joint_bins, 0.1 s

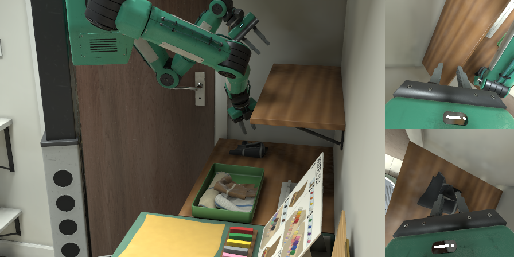R joints 66 -1 -113 68 52 -43 -11, 587 144 898, 32 27 -91, 91 17 37, 31. L joints 30 5 -28 121 11 -98 -57, 605 54 1244, 68 -26 -69, -72 -6 -69, 36. Torso joints 881. Base. Camera 113 -1744 1629, 12 93 -35, 99 -13 -1

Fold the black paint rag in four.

130 126 125 126 134 127 114 72 128 128 128 128 128 128 128 83 128 128 128 128
